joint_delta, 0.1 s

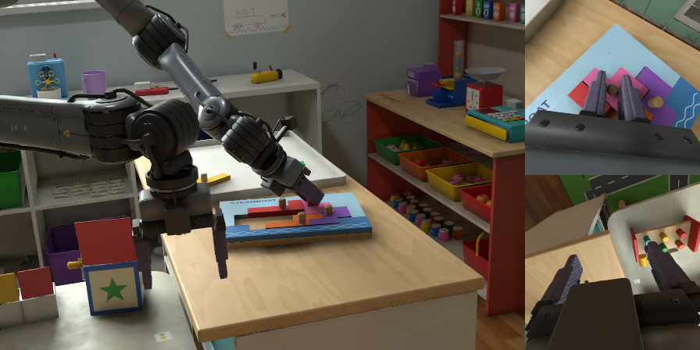R joints 29 -6 -6 63 6 -92 57, 590 -155 96, 1 4 -100, -83 -56 -3, 94. L joints 35 23 -63 63 8 -81 -77, 586 316 48, 34 64 -69, 88 -47 0, 21. Torso joints 537. Base. Camera 1104 -900 522, -43 85 -31, 90 44 -5

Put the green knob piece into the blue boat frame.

R500500500499500500500500 L500509505521497487497500
